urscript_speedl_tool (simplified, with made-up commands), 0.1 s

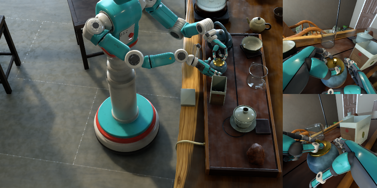R 267 1420 1287, 86 40 33, 36 0 -93, 63, tips 10 -22 74, 14 84 73, 3 84 74, -8 83 73, -19 76 62. L 280 1384 1294, -15 56 -82, -99 -3 16, 13, tips 13 -13 81, 12 -43 80, 5 -29 48, -7 -27 40, -14 -26 37. Camera 1507, -3 78 63, 100 4 0

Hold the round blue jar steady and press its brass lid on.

right: speedl(in_tool([0.000, 0.000, 0.000, 0.00, 0.00, 0.00]), a=5)
right: rq_move(0)
right: set_thumb([0.000, 0.000, 0.000])
right: set_index([0.000, 0.000, 0.000])
right: set_middle([0.000, 0.000, 0.000])
right: set_ring([0.000, 0.000, 0.000])
right: set_little([0.000, 0.000, 0.000])
left: speedl(in_tool([0.000, 0.000, 0.000, 0.00, 0.00, 0.00]), a=5)
left: rq_move(191)
left: set_thumb([0.026, -0.074, -0.001])
left: set_index([0.030, 0.089, 0.003])
left: set_middle([0.000, 0.000, 0.000])
left: set_ring([0.000, 0.000, 0.000])
left: set_little([0.000, 0.000, 0.000])
